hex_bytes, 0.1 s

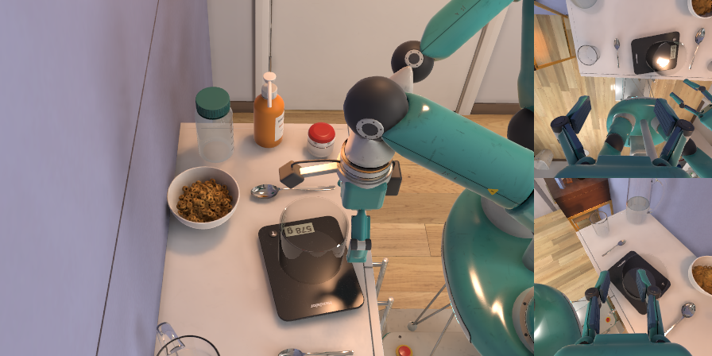R 172 880 708, -38 64 -66, -87 0 50, 43. L 130 744 524, 0 100 0, 0 0 100, 96. Camera 1114, 1 77 64, 100 -1 0

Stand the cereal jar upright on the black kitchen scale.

7FB7FA7C77F280A7F421C800800800800800800000
